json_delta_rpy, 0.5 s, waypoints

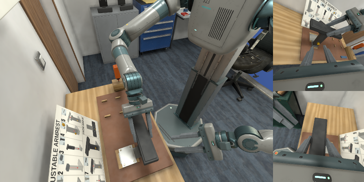R 622 148 227, 18 56 -81, 95 -30 0, 64. L 514 254 213, 57 -58 -58, -21 -79 57, 43. Base. Camera 782 343 809, -37 -56 -74, -83 56 -1

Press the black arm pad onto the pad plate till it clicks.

{"right": {"position": {"x": -1.0, "y": -0.8, "z": -0.1}, "rotation": {"roll": 0.0, "pitch": 0.1, "yaw": 1.7}, "grip": 0.67}, "left": {"position": {"x": -0.8, "y": -0.3, "z": 0.1}}, "base": {"forward": 0.0, "left": -0.1, "turn_left": 0.0}}
